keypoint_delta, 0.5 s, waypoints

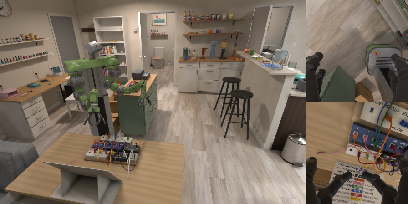R -522 756 1207, -2 90 -44, 98 9 15, 126, tips 18 -84 143, 18 82 143, -18 18 146, -18 -18 147. L -126 835 1700, 0 100 0, -82 0 -58, 126, tips 18 74 147, 18 -74 147, -18 -74 147, -18 74 147. Base. Camera 1775, -2 43 90, 100 4 0

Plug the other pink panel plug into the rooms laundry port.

R436423433513430422425536530t500501500m500500500r500500500 L499500500501500500501499500 B500500500
